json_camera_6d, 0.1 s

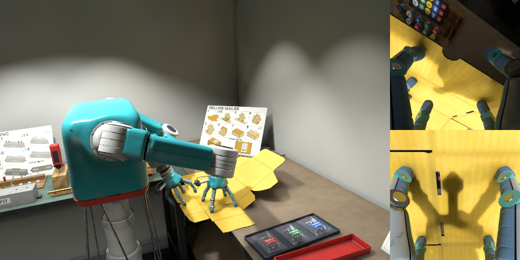R 100 302 1282, 8 96 26, 45 -27 85, 126, tips 0 -73 123, 73 0 124, 0 73 124, -73 0 123. L -50 295 1347, 52 82 25, -85 52 8, 99, tips 0 56 123, 57 0 123, 0 -56 123, -56 0 123. Base. Camera 1461, -8 -96 -26
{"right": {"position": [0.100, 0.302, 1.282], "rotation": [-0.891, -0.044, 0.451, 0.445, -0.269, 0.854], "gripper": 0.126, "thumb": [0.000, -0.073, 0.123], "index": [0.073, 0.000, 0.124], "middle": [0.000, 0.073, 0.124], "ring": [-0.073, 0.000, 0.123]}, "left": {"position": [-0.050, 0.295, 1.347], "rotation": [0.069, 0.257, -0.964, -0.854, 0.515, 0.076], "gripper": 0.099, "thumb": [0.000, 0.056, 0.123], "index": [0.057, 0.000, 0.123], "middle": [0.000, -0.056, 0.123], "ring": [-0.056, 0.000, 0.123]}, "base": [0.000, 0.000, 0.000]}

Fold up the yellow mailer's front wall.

{"right": {"position": [0.101, 0.316, 1.284], "rotation": [-0.888, -0.038, 0.458, 0.451, -0.267, 0.852], "gripper": 0.117, "thumb": [0.000, -0.062, 0.126], "index": [0.065, 0.000, 0.127], "middle": [0.000, 0.068, 0.126], "ring": [-0.067, 0.000, 0.126]}, "left": {"position": [-0.043, 0.293, 1.350], "rotation": [0.069, 0.257, -0.964, -0.839, 0.537, 0.083], "gripper": 0.086, "thumb": [0.000, 0.046, 0.123], "index": [0.048, 0.000, 0.123], "middle": [0.000, -0.048, 0.123], "ring": [-0.047, 0.000, 0.123]}, "base": [0.000, 0.000, 0.000]}
